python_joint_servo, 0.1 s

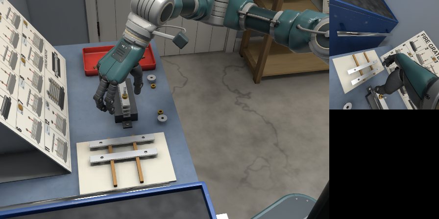R joints 39 75 -16 107 78 -80 11, 507 -369 139, 0 -1 -100, 98 19 0, 71, tips 15 2 124, 24 85 125, 6 91 125, -10 40 66, -22 39 59. Torso joints 556. Camera 825 211 782, -42 -56 -72, -82 57 5
arm.servo_j([0.684, 1.314, -0.281, 1.870, 1.357, -1.396, 0.188])
arm.gripper.move(0.071)
arm.move_thumb(0.015, 0.002, 0.124)
arm.move_index(0.024, 0.085, 0.125)
arm.move_middle(0.006, 0.091, 0.125)
arm.move_ring(-0.010, 0.040, 0.066)
arm.move_little(-0.022, 0.039, 0.059)
torso.move(0.556)

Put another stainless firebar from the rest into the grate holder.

arm.servo_j([0.756, 1.224, -0.303, 1.769, 1.476, -1.445, -0.133])
arm.gripper.move(0.050)
arm.move_thumb(0.015, 0.016, 0.124)
arm.move_index(0.024, 0.073, 0.125)
arm.move_middle(0.006, 0.079, 0.125)
arm.move_little(-0.021, 0.040, 0.058)
